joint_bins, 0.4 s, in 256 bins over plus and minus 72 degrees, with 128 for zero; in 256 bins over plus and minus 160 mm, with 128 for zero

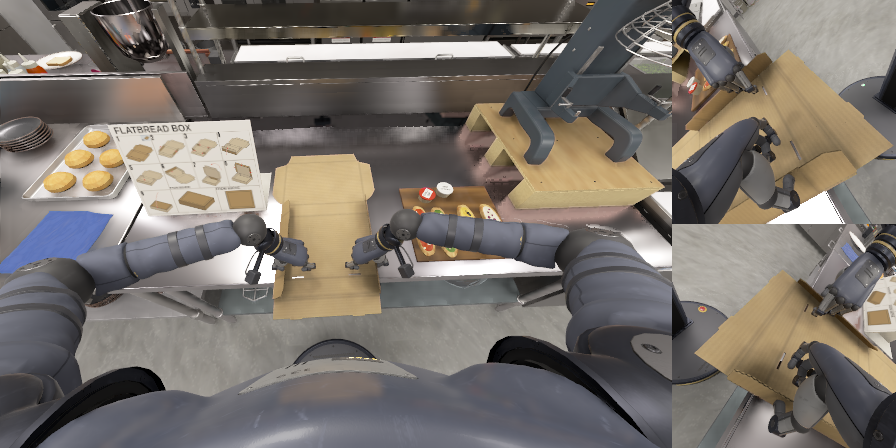R joints 49 46 -85 109 67 -53 -28, 379 -122 23, 0 -20 -98, 3 98 -20, 32, tips 15 15 107, 16 80 108, 6 44 74, -10 41 66, -22 39 60. L joints 50 43 -84 107 68 -55 -31, 385 106 26, 1 20 -98, 3 98 20, 30, tips 16 -16 107, 16 -79 107, 6 -44 74, -10 -40 66, -21 -39 60. Torso joints 867. Base. Head -4 57. Camera 120 -5 675, 54 -4 -84, -7 -100 0

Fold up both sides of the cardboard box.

123 131 132 124 145 143 109 77 128 128 128 128 127 128 128 128 128 128 128 128 128 128 128 122 131 132 125 143 142 111 74 128 128 128 128 128 128 128 128 128 128 128 128 128 128 128 128 128 128 128 128 128
